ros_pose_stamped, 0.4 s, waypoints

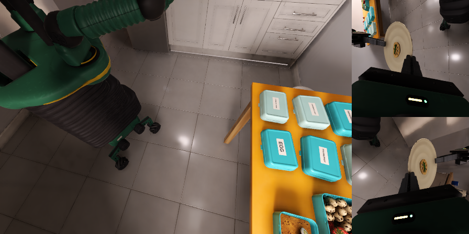R 537 -100 203, 0 72 -70, 0 70 72, 4. L 538 94 204, -1 -71 -70, 0 70 -71, 5. Base. Camera -83 -820 650, 35 33 -88, 63 -78 -5
right_pose: {position: {x: 0.5371, y: -0.0996, z: 0.2033}, orientation: {x: 0.002, y: 0.921, z: 0.390, w: 0.001}}
right_gripper: {position: 0.0043}
left_pose: {position: {x: 0.5375, y: 0.0942, z: 0.2040}, orientation: {x: -0.001, y: -0.923, z: 0.384, w: 0.005}}
left_gripper: {position: 0.0046}
base: {forward: 0.0000, left: 0.0000, turn_left: 0.000}

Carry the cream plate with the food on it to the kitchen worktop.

right_pose: {position: {x: 0.5383, y: -0.0985, z: 0.2029}, orientation: {x: 0.002, y: 0.922, z: 0.387, w: 0.000}}
right_gripper: {position: 0.0000}
left_pose: {position: {x: 0.5392, y: 0.0952, z: 0.2031}, orientation: {x: -0.001, y: -0.924, z: 0.382, w: 0.005}}
left_gripper: {position: 0.0000}
base: {forward: 0.0509, left: 0.0098, turn_left: 0.026}
